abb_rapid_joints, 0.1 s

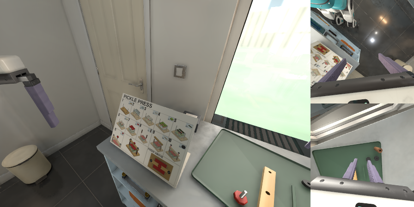R joints 100 72 -91 59 -92 99 47, 448 -618 160, 0 0 -100, -87 -50 0, 40. L joints 148 66 -116 104 -61 111 -124, 362 356 331, 0 0 -100, -29 96 0, 128. Torso joints 390. Base. Camera 161 3 524, 86 3 -51, 3 -100 0
T_ROB_R: MoveAbsJ [99.9,71.9,-91.1,58.5,-91.7,98.6,46.6], vmax, fine, tool0;
T_ROB_R: g_MoveTo 39.6;
T_ROB_L: MoveAbsJ [147.7,65.5,-115.7,104.3,-61.1,111.0,-124.2], vmax, fine, tool0;
T_ROB_L: g_MoveTo 128.0;
Set_torso [390.3];
Set_base [0.0,0.0,0.0];

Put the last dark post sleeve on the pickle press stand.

T_ROB_R: MoveAbsJ [97.9,73.4,-91.2,53.5,-92.0,96.3,38.6], vmax, fine, tool0;
